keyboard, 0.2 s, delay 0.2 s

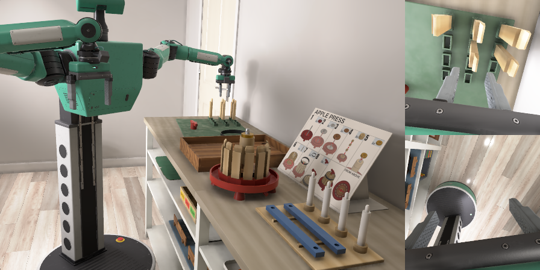R -322 208 1102, 0 100 0, -64 0 -77, 110. L 154 346 2312, 1 100 -1, 99 -1 15, 40. Base. Camera 530, 1 26 97, 100 -5 0

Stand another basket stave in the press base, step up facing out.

L> d1
